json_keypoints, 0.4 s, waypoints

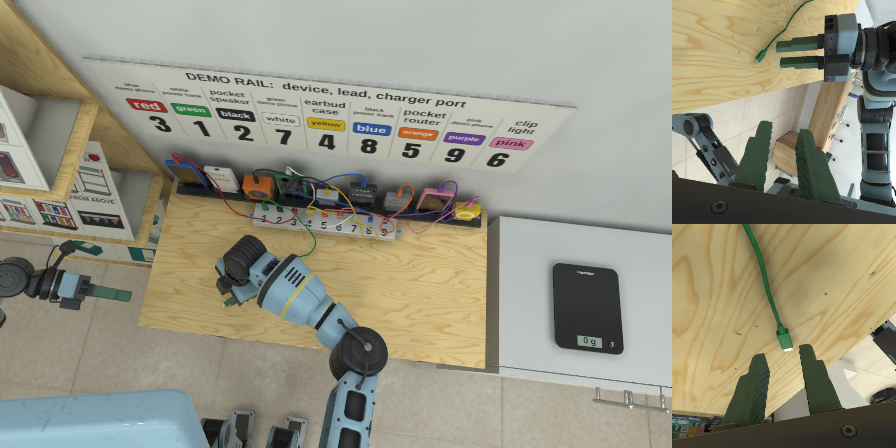R 464 31 49, -29 31 -90, -73 -68 0, 28. L 418 227 176, -1 -86 -51, 0 -51 86, 22. Base. Camera 343 -249 1123, 30 4 -95, 12 -99 0
{"right": {"points": [499.0, -6.5, 157.4, 481.4, 47.1, 48.8, 446.3, 14.7, 49.0]}, "left": {"points": [418.6, 330.7, 236.2, 417.6, 216.5, 193.7, 417.6, 237.9, 157.3]}, "base": [0.0, 0.0, 0.000]}

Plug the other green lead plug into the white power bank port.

{"right": {"points": [489.7, 3.9, 121.2, 470.7, 57.0, 12.7, 436.4, 23.8, 12.9]}}
